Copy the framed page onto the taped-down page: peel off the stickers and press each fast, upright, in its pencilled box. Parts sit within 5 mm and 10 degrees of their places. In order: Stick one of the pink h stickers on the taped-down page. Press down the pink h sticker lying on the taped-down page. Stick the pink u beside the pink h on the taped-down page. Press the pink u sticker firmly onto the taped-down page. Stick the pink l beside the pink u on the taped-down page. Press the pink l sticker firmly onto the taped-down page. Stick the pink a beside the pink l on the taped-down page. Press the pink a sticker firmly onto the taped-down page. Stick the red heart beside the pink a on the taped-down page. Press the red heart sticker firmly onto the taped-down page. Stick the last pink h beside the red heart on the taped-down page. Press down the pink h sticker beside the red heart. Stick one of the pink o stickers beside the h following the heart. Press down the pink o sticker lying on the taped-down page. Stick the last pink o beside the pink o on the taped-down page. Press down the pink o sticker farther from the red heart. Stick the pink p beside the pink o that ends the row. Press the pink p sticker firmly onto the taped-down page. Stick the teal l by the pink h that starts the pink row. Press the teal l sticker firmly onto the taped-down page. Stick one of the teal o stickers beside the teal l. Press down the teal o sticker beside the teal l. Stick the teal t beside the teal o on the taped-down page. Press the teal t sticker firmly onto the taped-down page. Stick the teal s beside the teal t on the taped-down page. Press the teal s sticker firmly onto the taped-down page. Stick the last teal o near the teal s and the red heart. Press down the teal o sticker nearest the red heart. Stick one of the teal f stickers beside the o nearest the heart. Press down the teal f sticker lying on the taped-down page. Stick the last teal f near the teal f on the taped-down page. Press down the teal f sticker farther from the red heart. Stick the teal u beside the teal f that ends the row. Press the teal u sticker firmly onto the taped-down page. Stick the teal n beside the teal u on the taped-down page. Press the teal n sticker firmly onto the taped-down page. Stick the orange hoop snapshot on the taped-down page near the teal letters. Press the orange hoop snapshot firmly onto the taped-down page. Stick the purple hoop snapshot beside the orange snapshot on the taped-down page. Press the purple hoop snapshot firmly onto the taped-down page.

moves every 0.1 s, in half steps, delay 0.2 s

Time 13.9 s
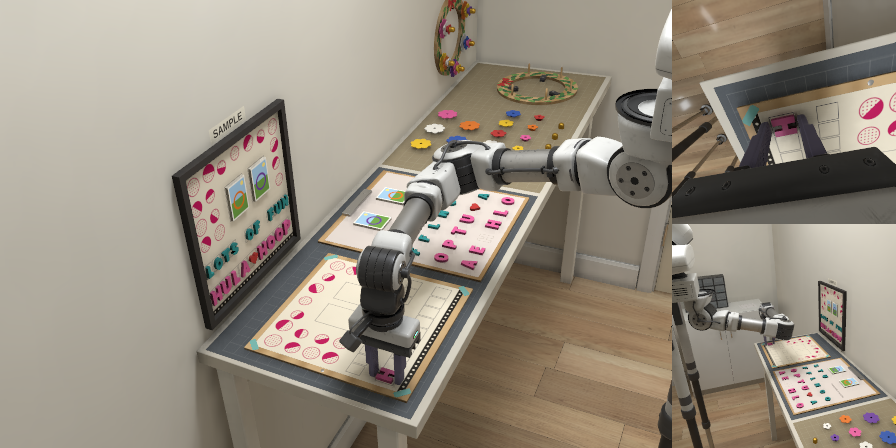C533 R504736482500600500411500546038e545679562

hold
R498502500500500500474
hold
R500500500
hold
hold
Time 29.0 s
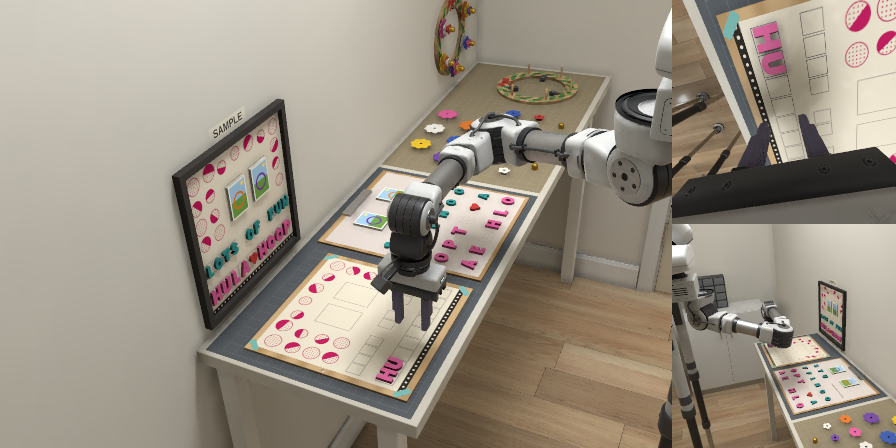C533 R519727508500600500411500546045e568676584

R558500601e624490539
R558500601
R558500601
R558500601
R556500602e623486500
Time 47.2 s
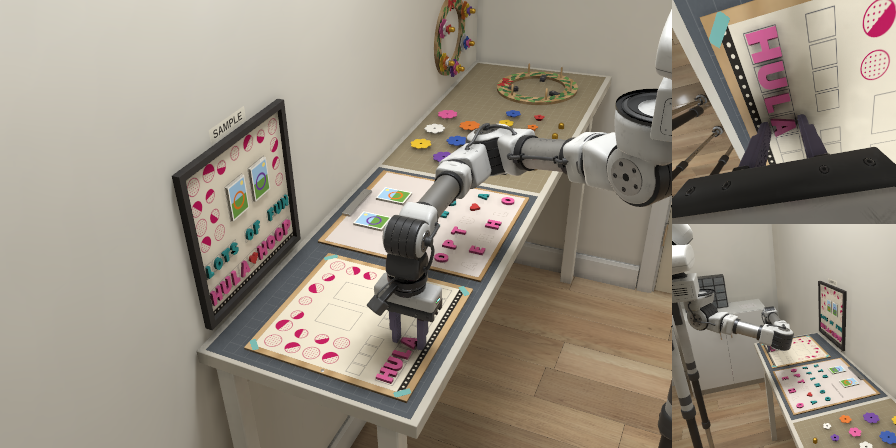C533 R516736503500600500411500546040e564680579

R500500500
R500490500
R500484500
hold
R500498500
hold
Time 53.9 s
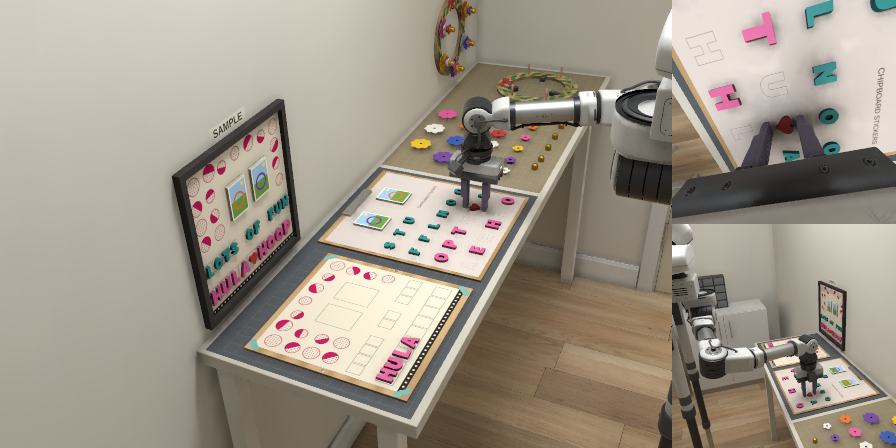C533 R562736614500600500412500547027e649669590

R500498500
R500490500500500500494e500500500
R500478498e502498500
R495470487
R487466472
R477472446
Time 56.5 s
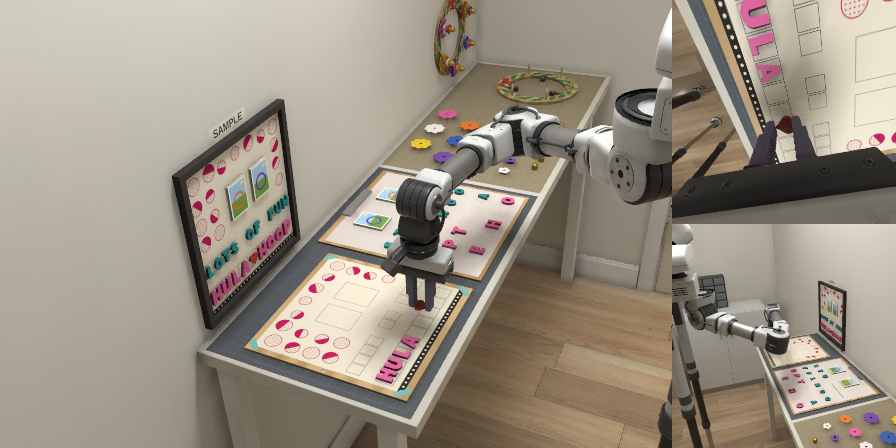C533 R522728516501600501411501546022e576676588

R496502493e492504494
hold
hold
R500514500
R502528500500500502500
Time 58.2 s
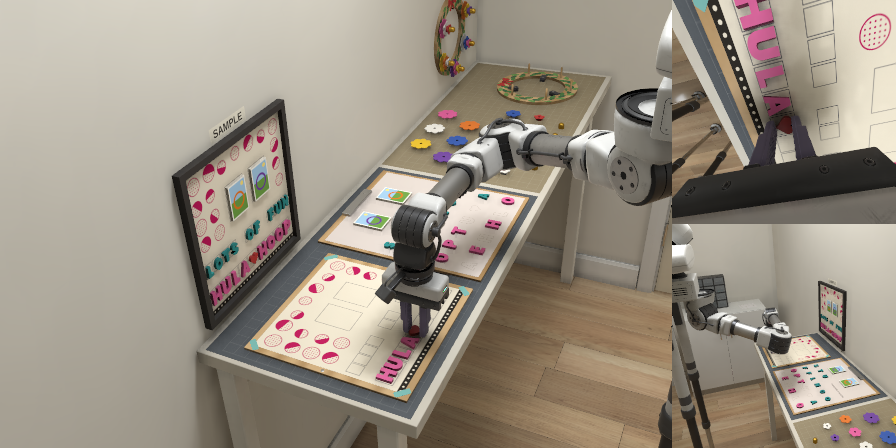C533 R519736510500600500412500547023e571680584

hold
R500500500
R500492500
R500484500
hold
R500498500
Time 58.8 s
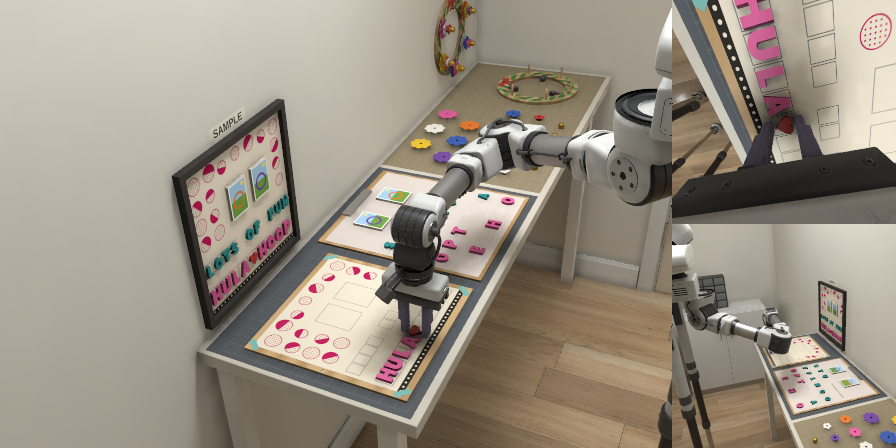C533 R519735510500600500412500547031e571680584

hold
R500502500500500500481
hold
hold
hold
hold
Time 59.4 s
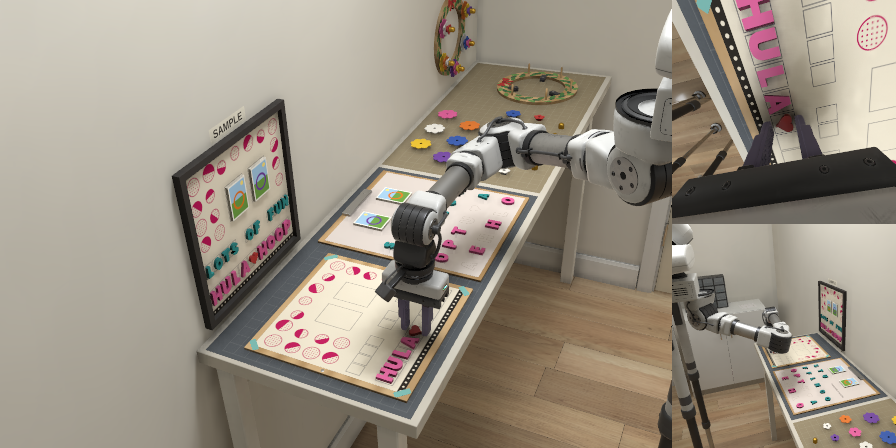C533 R519735510500600500412500547031e571679584

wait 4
R500502500
hold
R500504500
hold
R500506500
hold
hold
R500496500
R500486502500500500532
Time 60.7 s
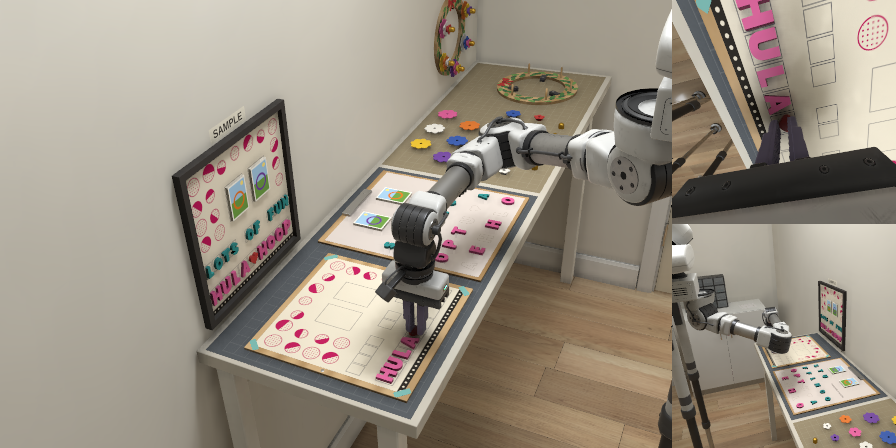C533 R519735510500600500412500547012e571679584

R507474513
R517468527
R528470549e552488529
R541478569e578490537
R551488587e604490542
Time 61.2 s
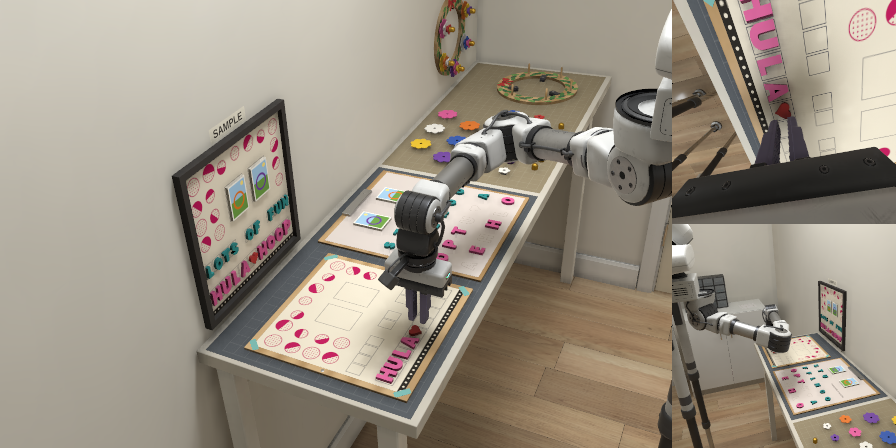C533 R521730513499600500411499547014e573677586

R555496596e620490538
R558500599
R558500599
R560500599
R558500599e624484502
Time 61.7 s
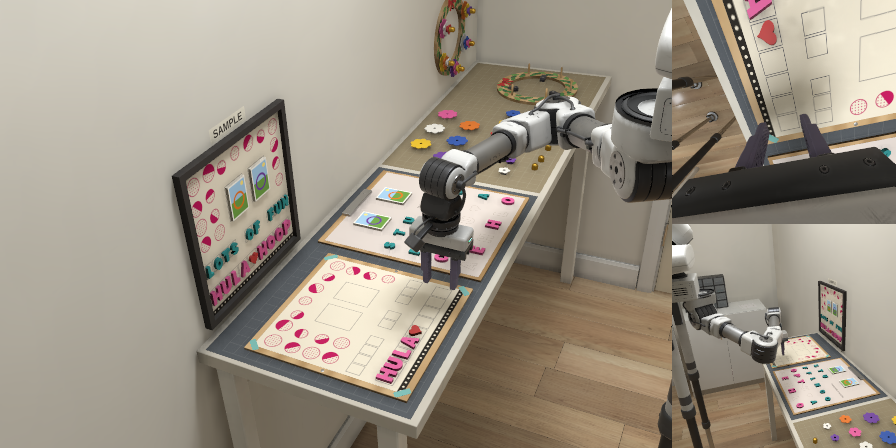C533 R535727537499600500412499547044e600674595

R558500601500500498500e619488493
R558500601e611486484
R558500599e604482480
R558500599e597484475
R558500599e584486472
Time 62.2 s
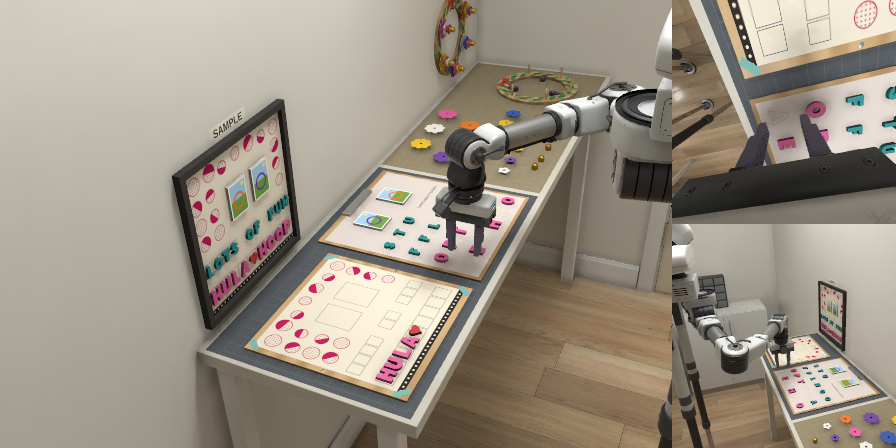C533 R550727563500600500411500546044e632670595

R558500599e575488470
R555502594
R550506585
R539508563
R526508543
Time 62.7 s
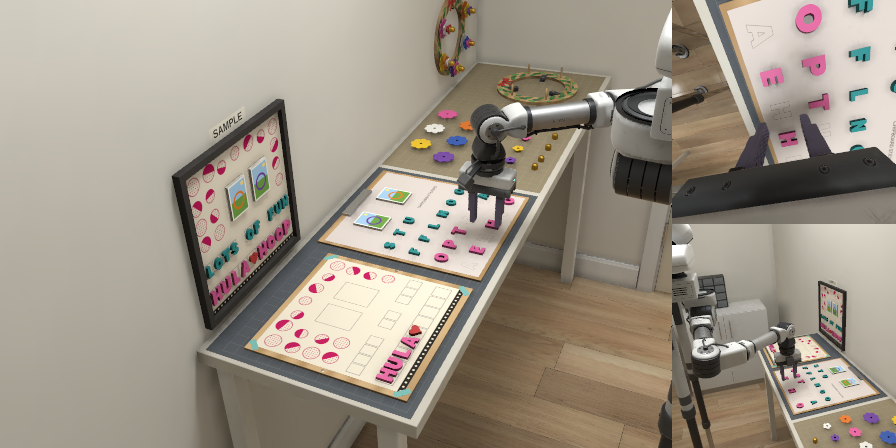C533 R564728588500600500411500546044e654667588

R513504522
hold
hold
hold
hold
R498514500
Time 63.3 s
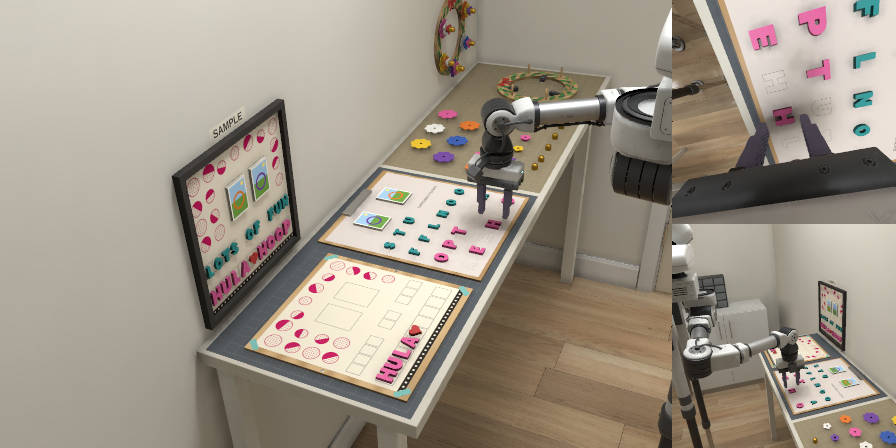C533 R569729595500600500411500547044e659665585

R498528500
R500532500
R500526500
R500518500
R500510500
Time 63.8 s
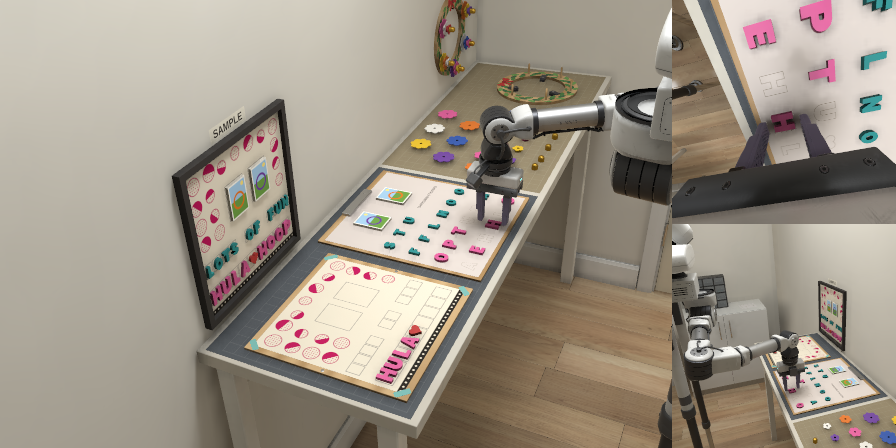C533 R569734595500600500411500546044e659667585

R500504500
hold
R500500500500500500480
hold
hold
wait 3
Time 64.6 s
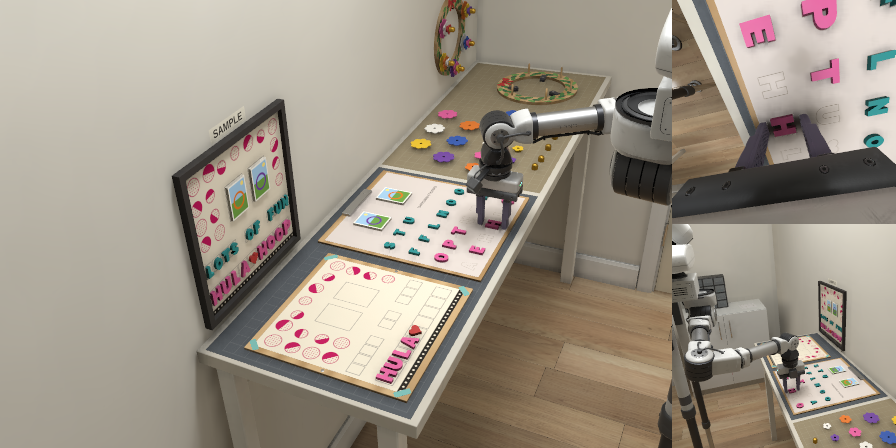C533 R569736595500600500411500547044e658668585

hold
hold
R500498500500500500493
R500490500500500500504
R500478498e500498500
R493470489
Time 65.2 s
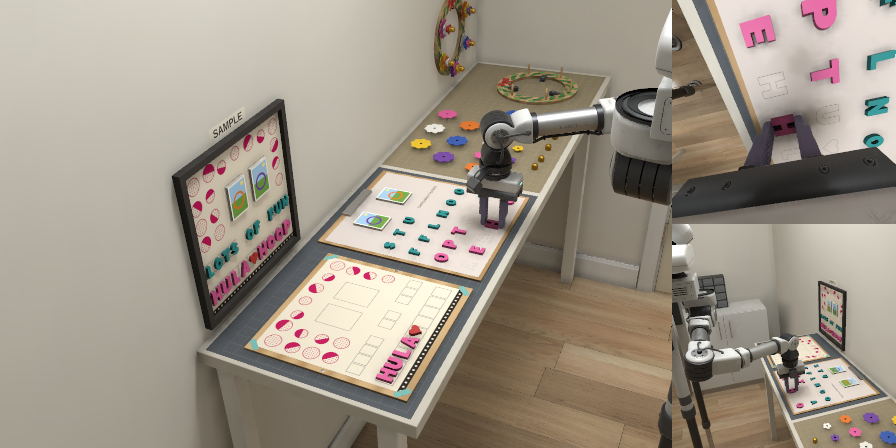C533 R569736595500600500411500547030e658668585

R486468476
R473470455
R462478435
R451488421
R447496414
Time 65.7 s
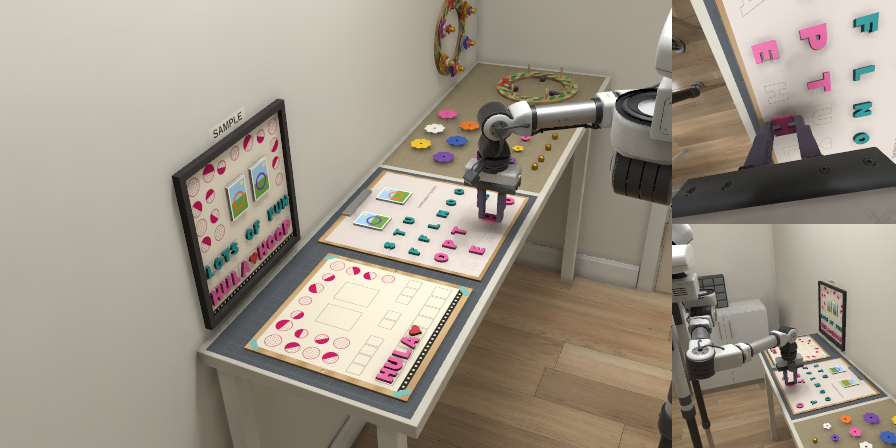C533 R566729591500600500412500547030e657666587

R446500410e428516527
R446502408e420520525
R444500408e409518523
R446500408e404514520
R446500410e401518515
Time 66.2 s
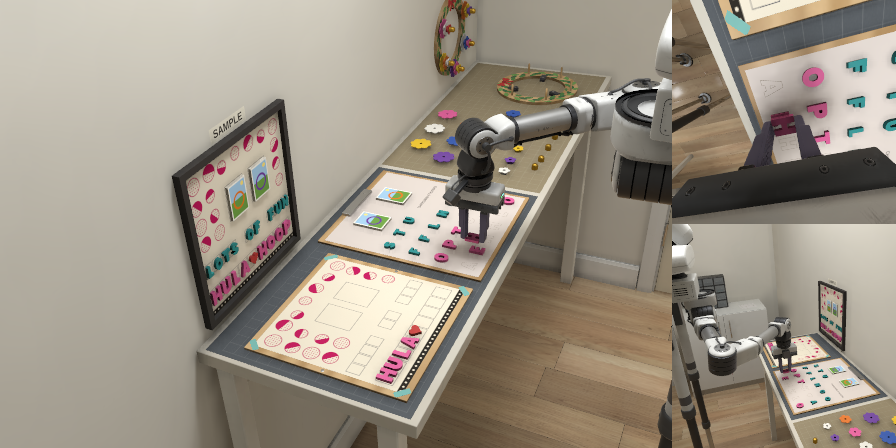C533 R553727568500600500412500547030e640669594

R446500408
R446500408
R446500410
R446500410e384516486
R446502410e386520477
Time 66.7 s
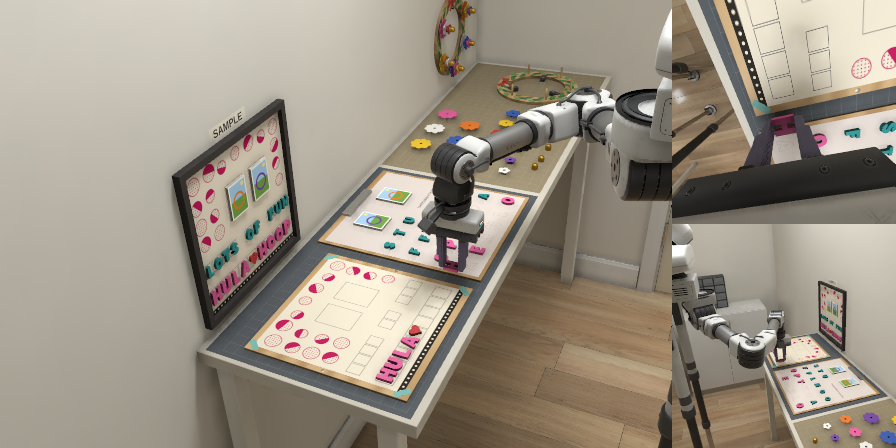C533 R539727544500600500411500546030e613672597

R449504413
R453506423
R466508440
R476508460
R488504482
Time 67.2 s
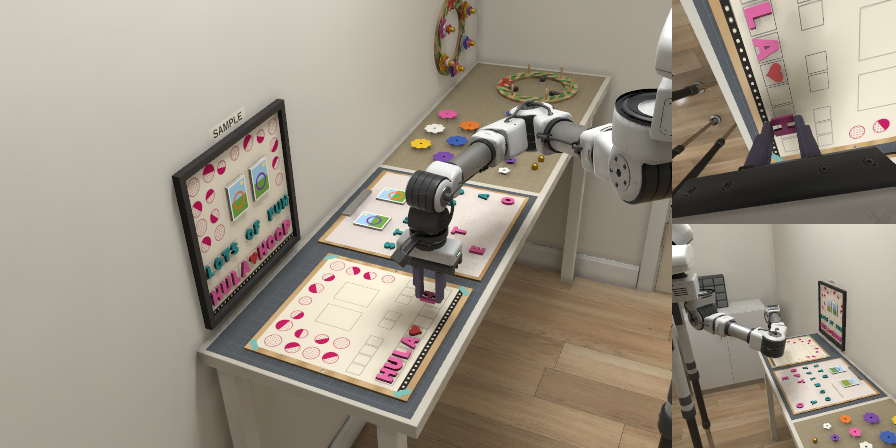C533 R526728522501600500411500547030e584675591

R497500495
R500500500
hold
R500502500
R500514500
R502528500
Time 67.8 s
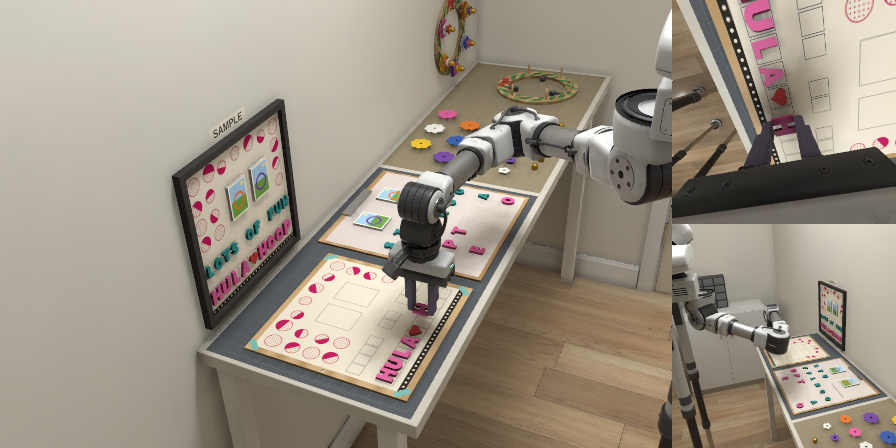C533 R523729517500600500411500546030e578676589

R502530500
R500524500
R500516500
R500510500
R500506500
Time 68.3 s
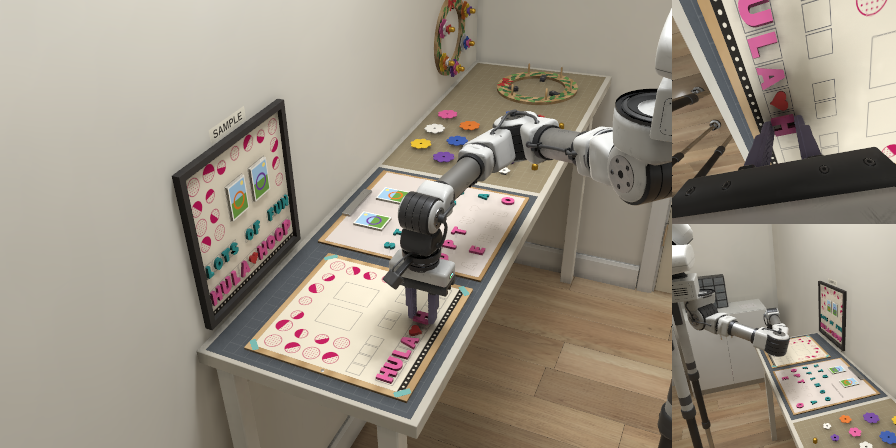C533 R523734517500600500411500546030e578678588

R500504500
R500504500
R500504500500500500510
R500504500500500500508
hold
hold
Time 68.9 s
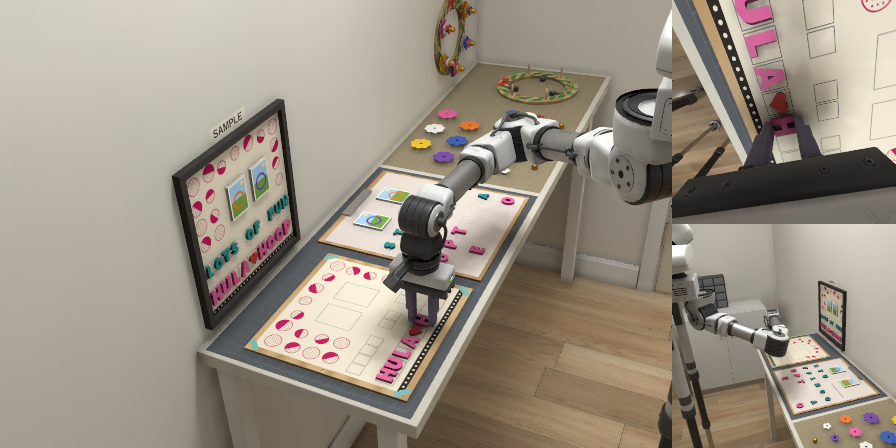C533 R523736517500600500412500547030e579679588

hold
hold
hold
R500492500
R500484498e498498500
Re498500499
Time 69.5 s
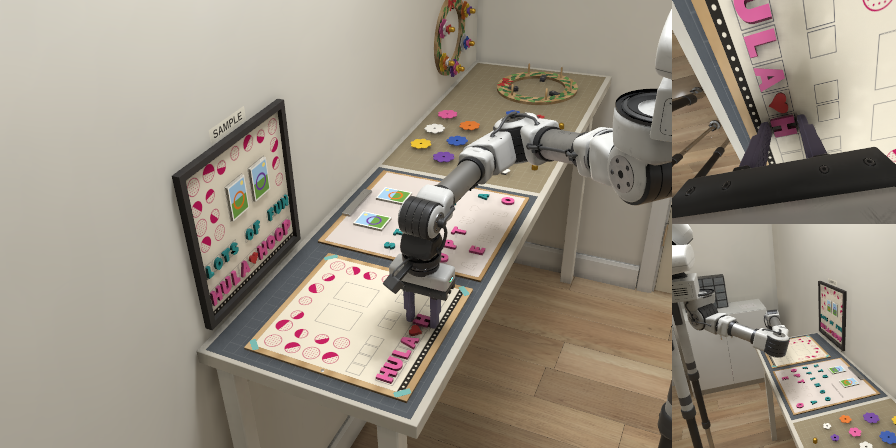C533 R523736517500600500412500547038e579679588

R500498500
hold
hold
R500500500500500500474
hold
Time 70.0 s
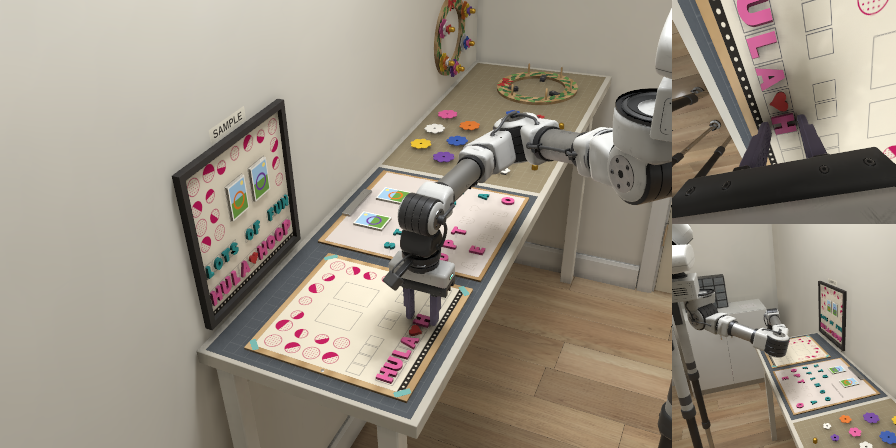C533 R523734517500600500411500547038e579679588

hold
hold
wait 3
R500502500
hold
R500504500
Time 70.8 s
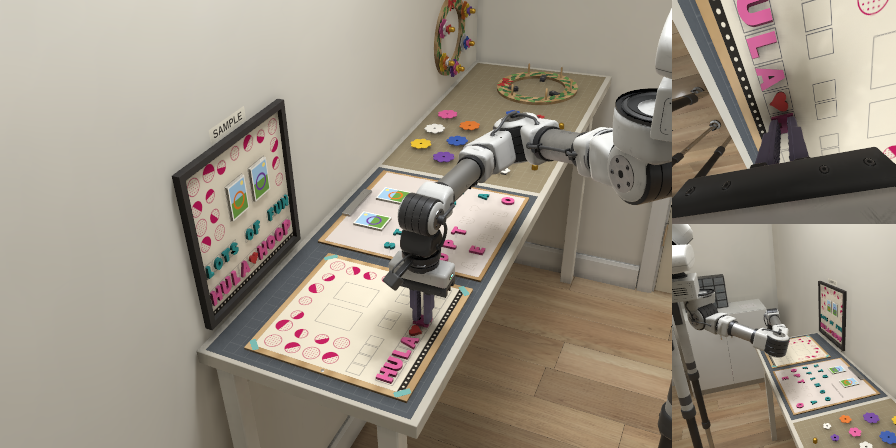C533 R523734517500600500411500547012e579679588

hold
R500504500
R500506500
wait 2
R500496500
R500486502500500500532
R505474513
R509468529
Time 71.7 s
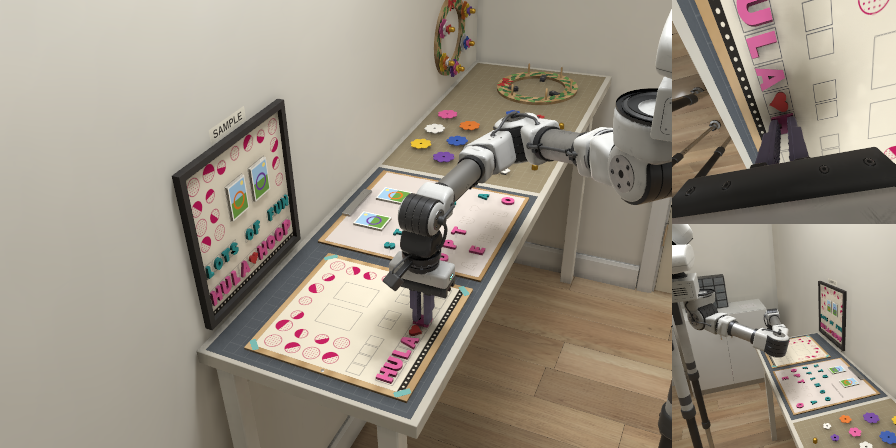C533 R523735517500600500411500547012e579679588

R515470556
R522478579e574484528
R527488598e595488529
R531494608e602488524
R532498612e605486519
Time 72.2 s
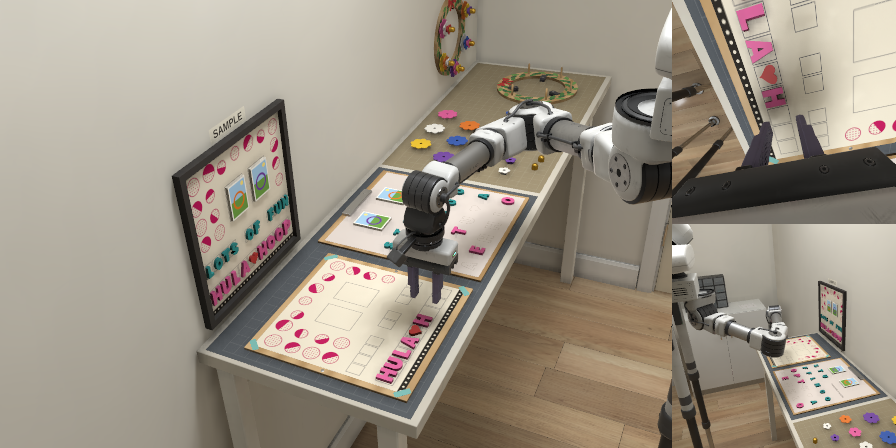C533 R526728527500600500411500546041e588674593

R532502612e599486512
R529504606e585488505
R526506595e574492501
R521506573e553496498
R516506550
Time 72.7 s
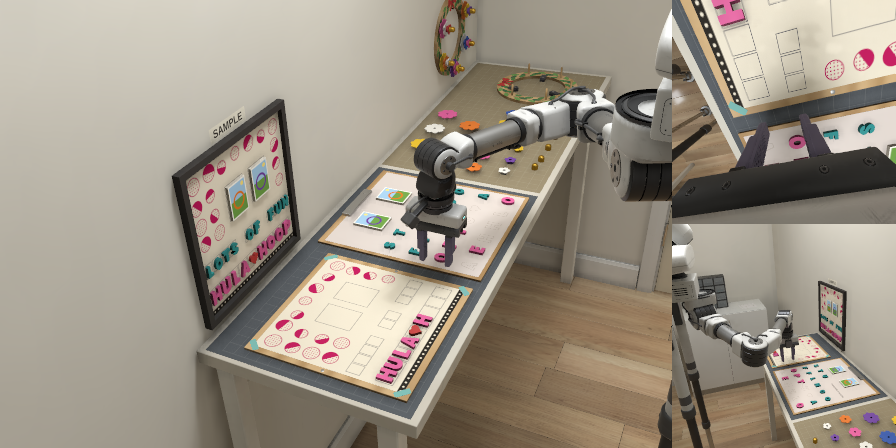C533 R534728555500600499411500546044e614671597

R508504525502500500500
hold
hold
hold
R500516500
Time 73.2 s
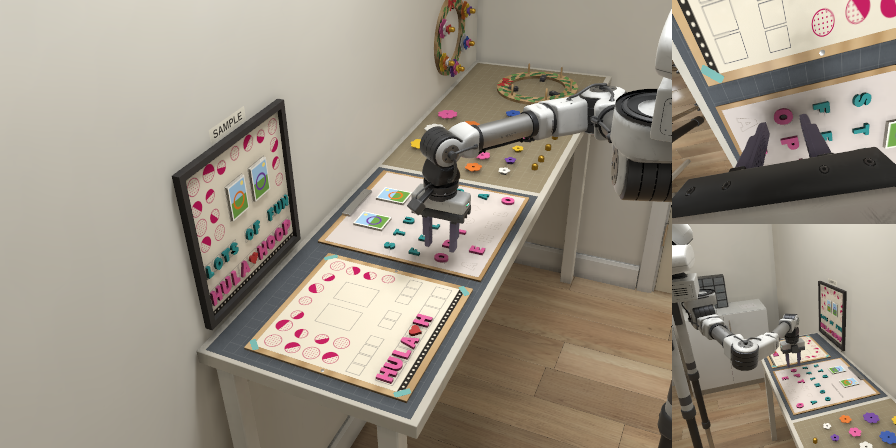C533 R537729567500600500411500546044e622671597

R500530500
R500532500
R500524500
R500518500
R500510500
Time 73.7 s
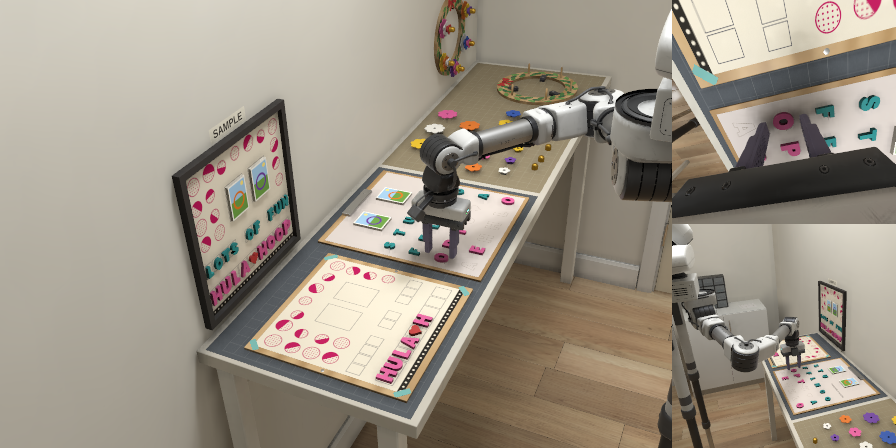C533 R537733567500600500411500546044e622673596

R500504498
hold
R500500500500500500482
hold
hold
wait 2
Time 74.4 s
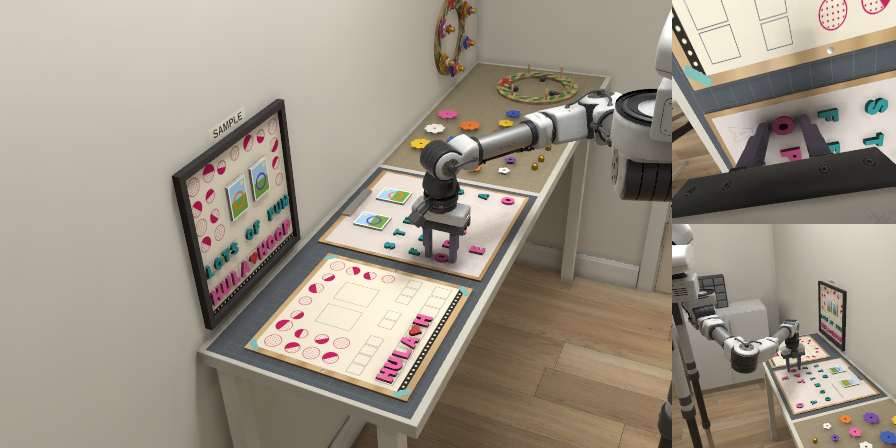C533 R537736567500600500411500547044e622674596

hold
hold
hold
R500494500
R500484500
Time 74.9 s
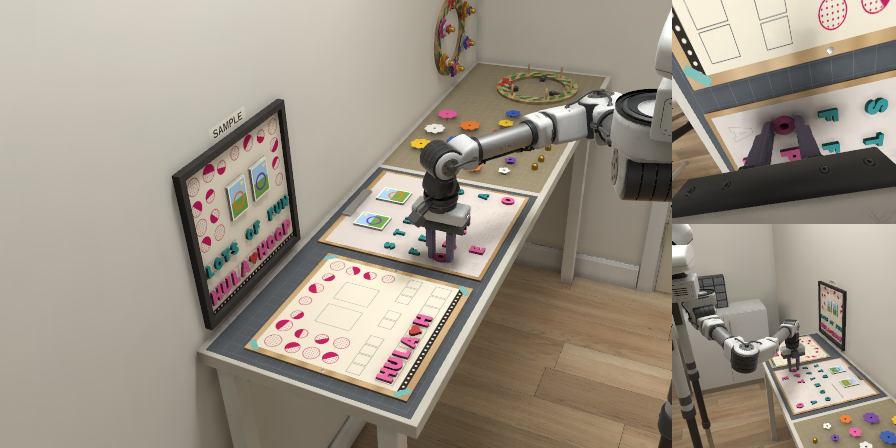C533 R537736567500600500411500547030e622674596

R498474492
R496468482
R491468463
R485474442
R480484424e440506499
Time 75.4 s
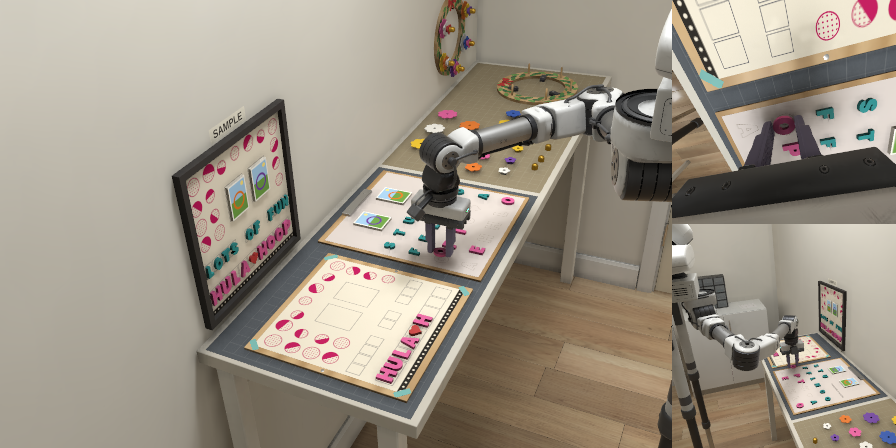C533 R536730564500600500412500547030e621671597

R478494413e432514497
R476498405e422516493
R475500403
R476502407
R478506413
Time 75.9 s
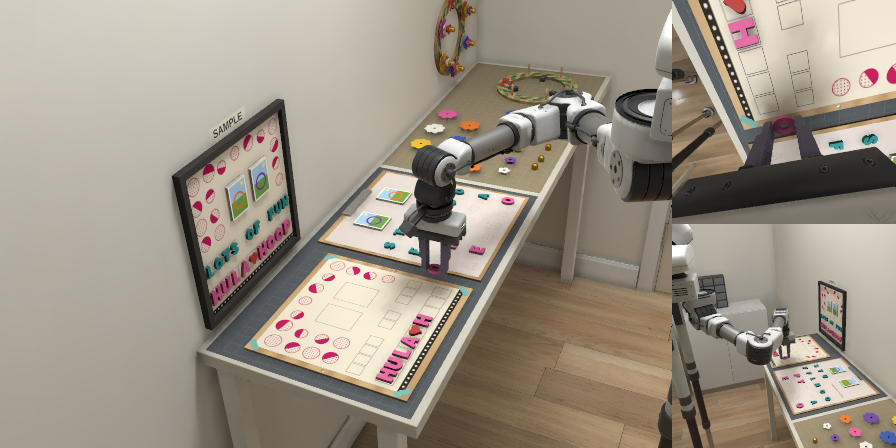C533 R531727543500600501411500546030e606672597

R483508428
R488508447
R493506469
hold
hold
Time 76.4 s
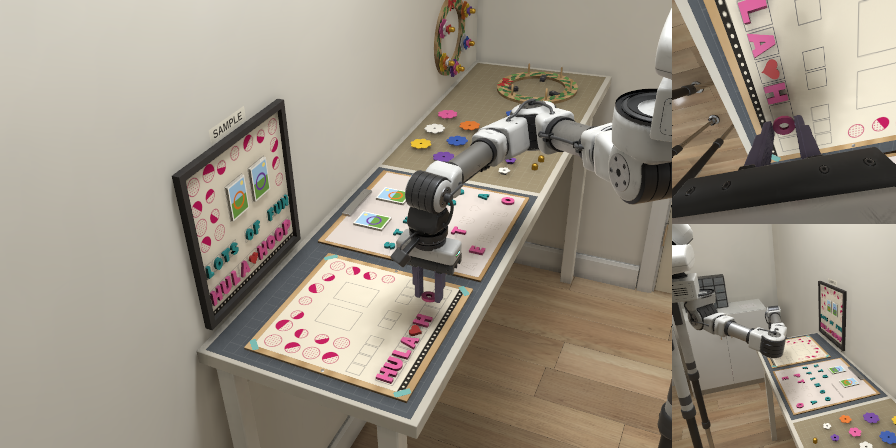C533 R527729525500600500411500546030e587675592

R500500500
hold
R500508500
R500522500
R500528500e505520497
R502526500
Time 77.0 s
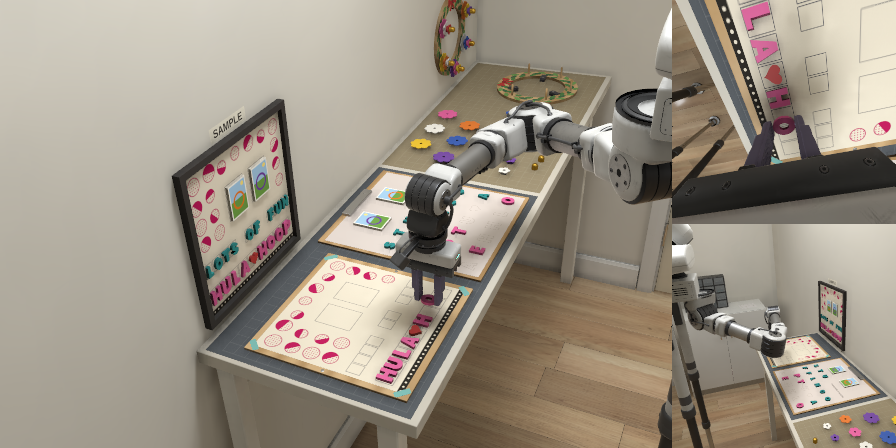C533 R526729524500600500411500546030e586675592

R502520500
R500514500
R498508500
R500506500
hold
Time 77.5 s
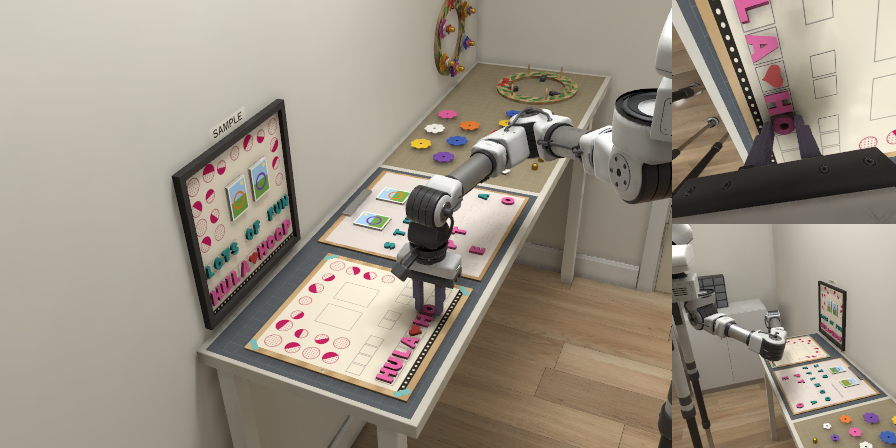C533 R527735524500600500411500547030e587679591

R500504500
R500504500500498500510
R500504500500500500509
R500504500500500500500
hold
hold
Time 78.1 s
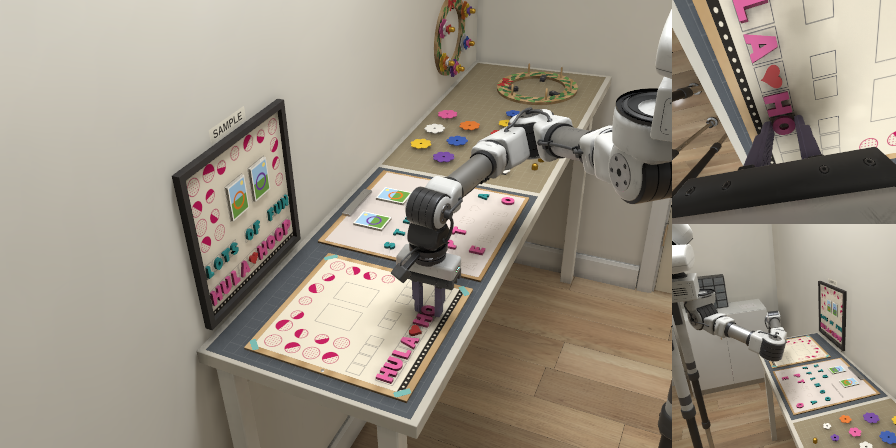C533 R526736524500600500411500546037e587679591

hold
R500496500
R500486500
R500484500
R500494500
hold
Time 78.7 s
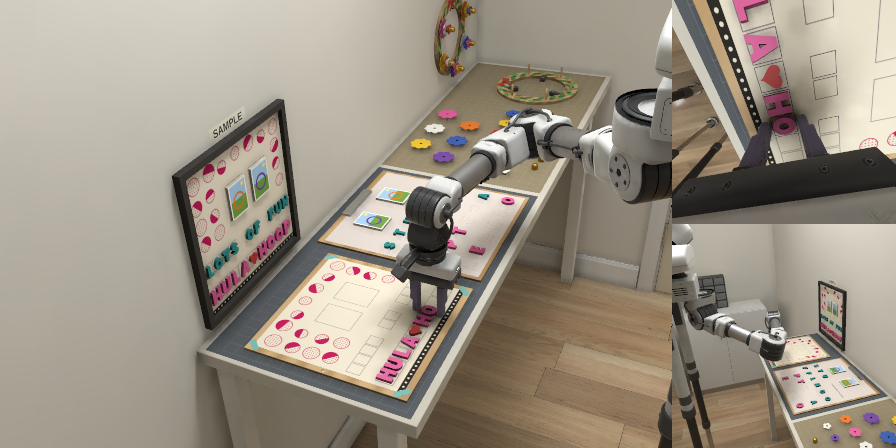C533 R526735524500600500411500546039e587678591

R500502500500500500474
hold
hold
hold
hold
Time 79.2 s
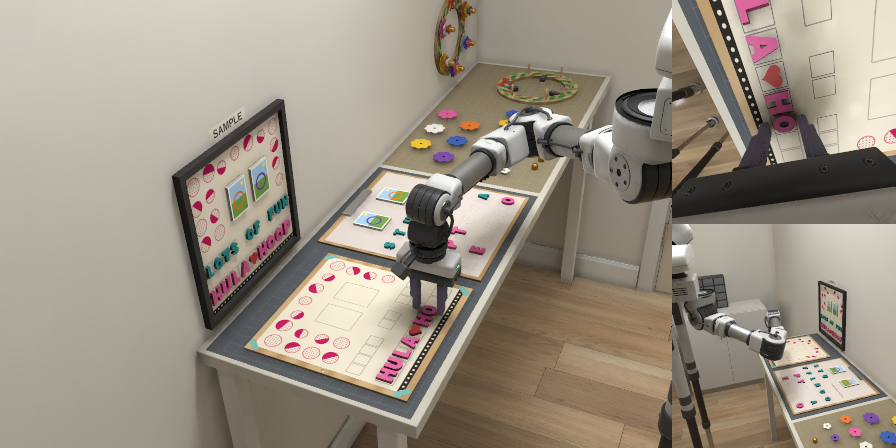C533 R527734524500600500411500546039e587678591

hold
hold
R500502500
hold
R500504500
R500504500
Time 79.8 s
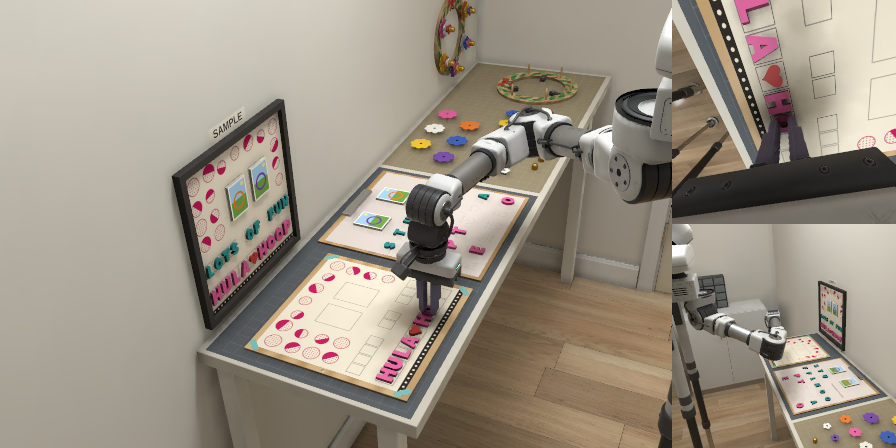C533 R527735524500600500411500546013e587678591

R500504500
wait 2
R500496500
R500486502500500500532
R507474513
R517466527
R528470549
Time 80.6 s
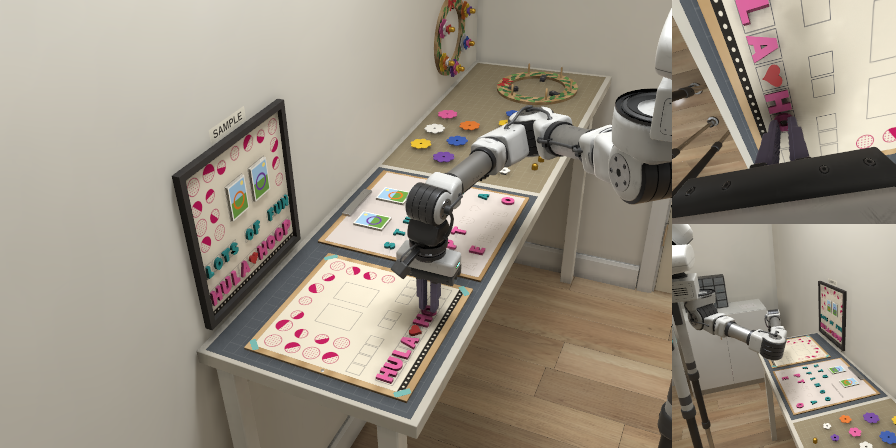C533 R527733524500600500411500546013e587678591

R539478569e585488521
R549488587
R557496594
R558500598
R558500599e620486497
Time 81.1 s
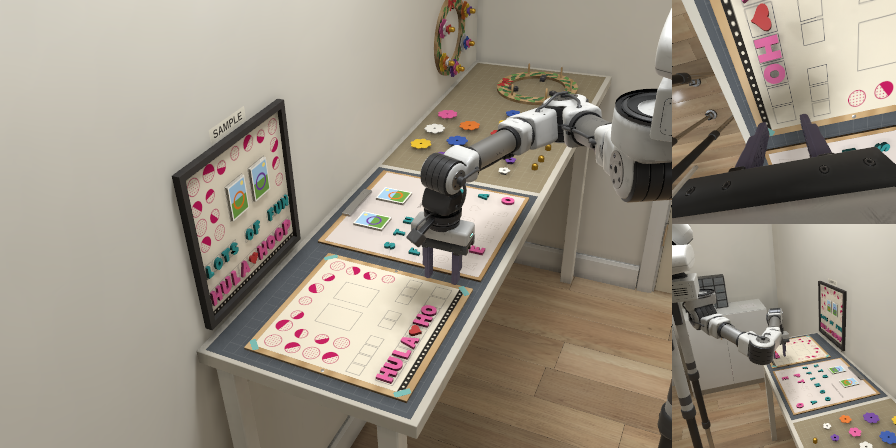C533 R536727540499600500411499546045e604673596

R556500600e612488488
R556500600e605488482
R558500599e597484477
R558500599e591482475
R558500599e576486472
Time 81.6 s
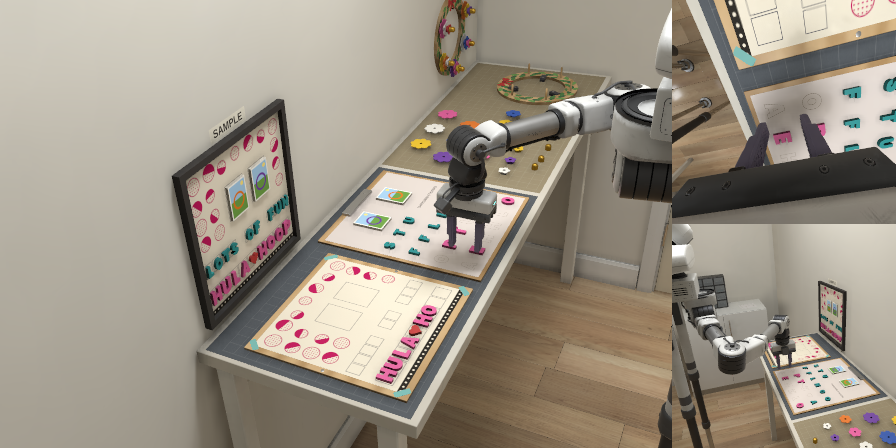C533 R550727566499600500411499546045e634669595

R558500599e569488472
R558500599e559490472
R556500598e550486476
R556500598500500498500e541486480
R558500598e533490482
